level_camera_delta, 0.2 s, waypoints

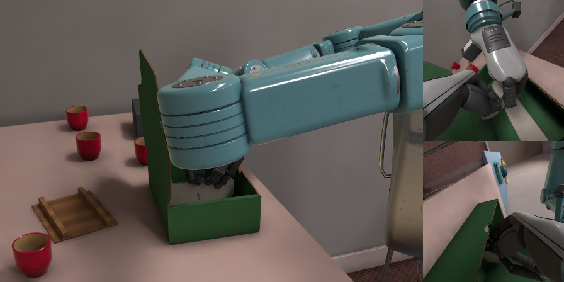R 6 469 908, -50 85 -17, 12 -13 -98, 0, tips 17 39 124, 25 49 125, 4 54 125. L -27 456 895, -3 99 -15, 27 -14 -95, 0, tips 14 -38 124, 21 -47 125, 4 -49 125. Base. Camera 525, 0 39 92, 100 0 0

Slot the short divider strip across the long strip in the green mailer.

R500503500500500500500t504520492i494487493m500495497 L500505500t501496499i501498500m500500500
